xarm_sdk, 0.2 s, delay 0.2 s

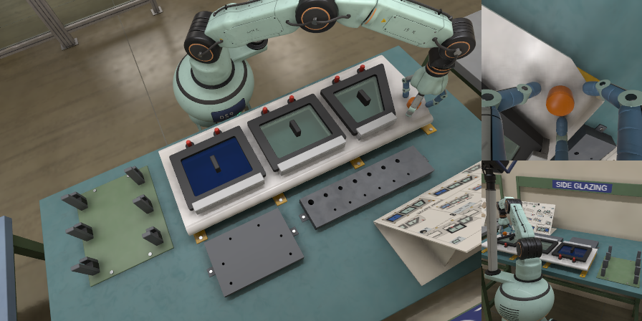R 419 509 60, 0 0 -100, 100 -2 0, 65, tips 0 -40 142, 35 21 143, -35 21 143. Base. Camera 759 -175 866, -46 11 -88, 43 90 -11
arm.set_servo_cartesian([419.3, 509.1, 60.2, 179.8, -0.2, 88.7])
arm.set_gripper_position(390)
arm.move_thumb(0.0, -40.3, 142.1)
arm.move_index(35.1, 20.7, 142.9)
arm.move_middle(-35.1, 20.6, 142.6)
base.move(0.0, 0.0, 0.0)

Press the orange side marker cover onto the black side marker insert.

arm.set_servo_cartesian([414.3, 506.2, 108.2, 180.0, -0.1, 88.7])
arm.move_thumb(0.0, -40.1, 142.4)
arm.move_index(35.4, 21.0, 142.4)
arm.move_middle(-35.2, 20.5, 142.2)
base.move(0.0, 0.1, 0.0)
